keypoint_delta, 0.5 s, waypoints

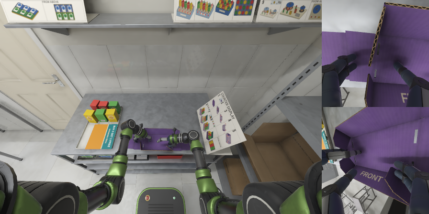R 24 842 349, -57 82 10, 82 57 0, 85, tips 0 -51 146, 12 50 147, -12 52 146. L -142 890 390, 0 100 0, 100 0 -3, 84, tips 0 51 146, 12 -50 146, -12 -50 146. Base. Head 0 50. Camera 1749, 0 77 64, 100 0 0

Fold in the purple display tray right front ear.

R544501505503501501495496501t500500500i500499500m500497501 L500511499505499499496500499t500502500i500501501m500500501
